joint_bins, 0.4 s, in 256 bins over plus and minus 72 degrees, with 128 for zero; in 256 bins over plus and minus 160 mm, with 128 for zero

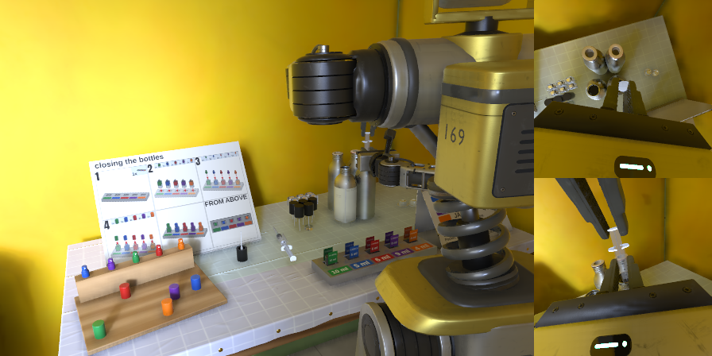R joints 33 9 -55 75 -61 -51 92, 631 -56 967, 100 -5 2, -5 -100 0, 15. L joints 86 -3 -88 51 -115 68 -135, 633 -55 1027, 48 -11 -87, -23 -97 0, 16. Torso joints 474. Base. Camera -532 367 1293, 94 -9 -31, -11 -99 -4

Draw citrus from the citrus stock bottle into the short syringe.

128 128 128 128 128 128 128 0 129 128 128 128 128 129 128 20 128 128 128 128
